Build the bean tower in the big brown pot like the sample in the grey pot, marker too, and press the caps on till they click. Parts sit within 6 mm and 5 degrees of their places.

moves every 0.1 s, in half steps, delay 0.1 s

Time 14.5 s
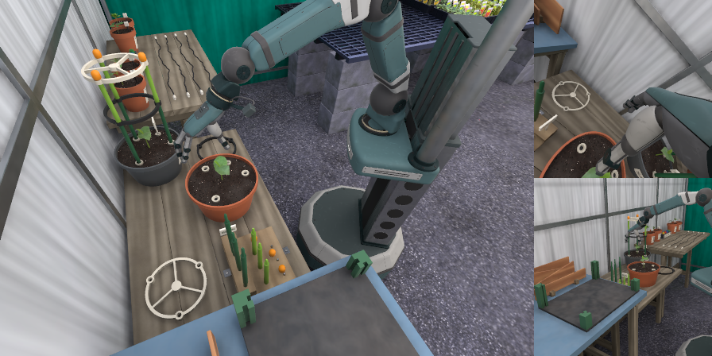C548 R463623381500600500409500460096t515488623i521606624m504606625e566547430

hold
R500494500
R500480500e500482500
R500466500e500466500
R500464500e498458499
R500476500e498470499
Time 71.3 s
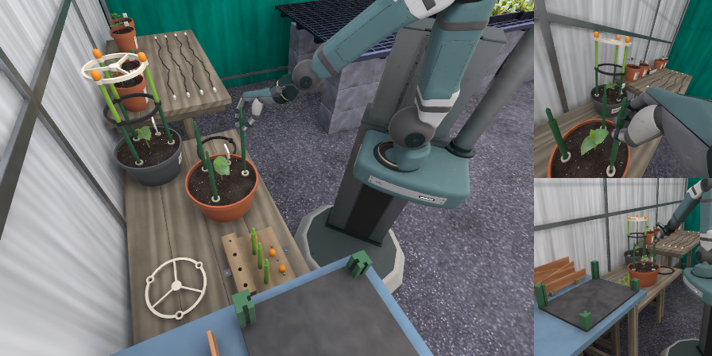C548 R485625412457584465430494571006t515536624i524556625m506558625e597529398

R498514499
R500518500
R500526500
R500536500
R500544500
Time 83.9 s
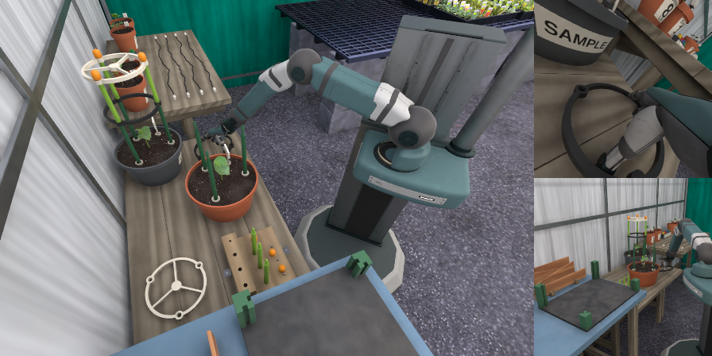C548 R446706477492599493420498559090t523476618i523629612m505533583e530592437

Rt500499499i499497502
Rt499495497i501494504
Rt499495497i501495504
R500500500t498494497
Rt497497498
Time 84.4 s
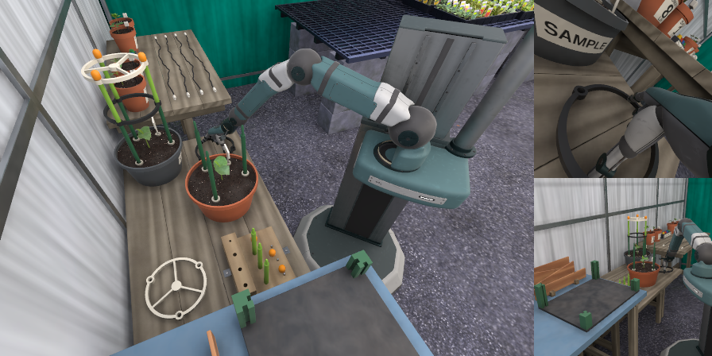C548 R446705477492599493420497559091t523473616i521623616m505533583e530592437

Rt496498499
Rt497497498
hold
Rt500497498
hold
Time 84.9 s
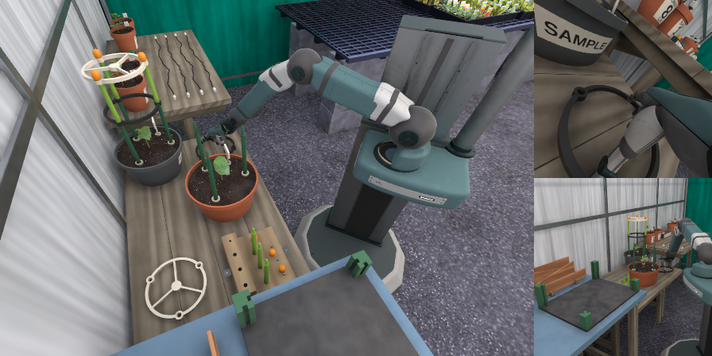C548 R446705477491599493420497559091t519472616i521623616m505533583e530592437

hold
R500488500t496528509i502467510m500524537
R498472499m501534543
R498462499i501471507
R496458499501498498500t499513502i501485501
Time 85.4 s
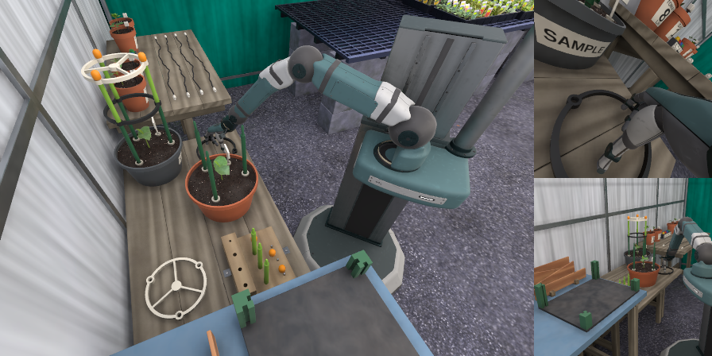C548 R446702477492599493420497559067t515494624i523594625m506558621e531590437

R481458504505492496500t500507500i500488500
R464462507507484493500i500489500
R449474512511480491500t500503498i500488500
R444488515512478489500t500510500i500488500
R443504517511478491500t500513500i500494500
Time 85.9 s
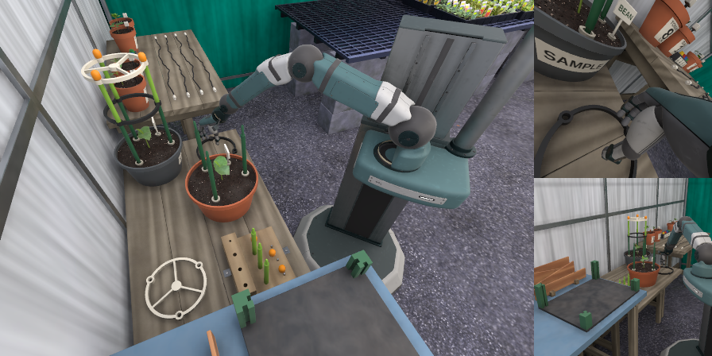C548 R438693479497600499413498549050t515506624i524574626m506567625e530588435

R446514517512480493500t500513500i500495500
R456518512509484497500t500512500
R468516508507490497500t500508499i500495499m500497499
R482508505t502524493i498487496m500489495
Rt500505499i500498499m500499499
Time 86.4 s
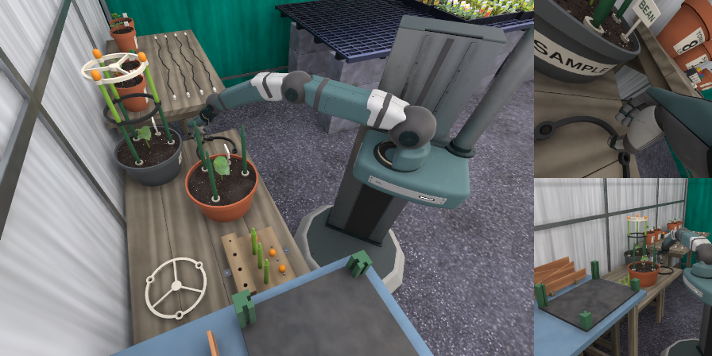C548 R427697483503600506407500537026t515524624i524565625m506565625e526607436

Rt501514497i499495499m500496499
Rt499492503i501507502m500507503
R500500500500500500500
hold
hold
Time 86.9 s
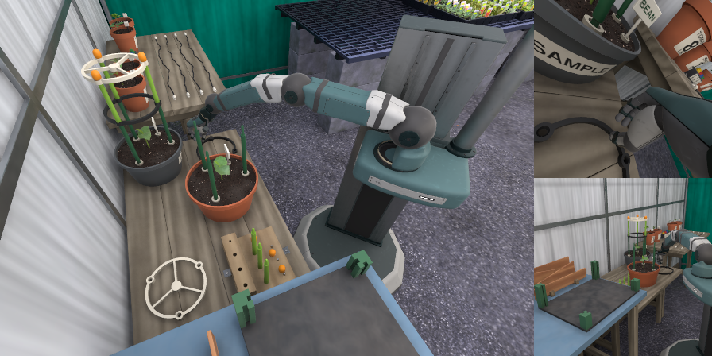C548 R427697483503600506407500537022t515529624i523566625m506566625e526609436

Ri500501500
Rt500499500
hold
R500502500t500501500m500499500
R503508507497504501500t500501500i500499500
R505516511496508502500
R506524513496508502500
R506528513496508502500
